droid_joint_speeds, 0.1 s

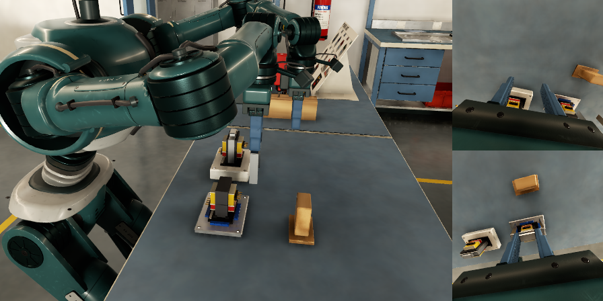R joints 104 29 -87 111 -75 94 -97, 376 -68 193, 0 0 -100, 0 -100 0, 31. L joints 111 36 -104 100 -74 85 61, 459 143 164, 0 0 -100, 0 -100 0, 55. Torso joints 327. Base. Camera 419 -772 505, -13 89 -43, 99 15 1

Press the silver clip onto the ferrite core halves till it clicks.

[-0.02, -0.04, 0.04, 0.55, 0.03, -0.14, 0.58, 1.00, -0.01, -0.01, -0.01, 0.00, -0.01, -0.01, 0.00, 0.50, 0.006, 0.000, 0.000, 0.00]
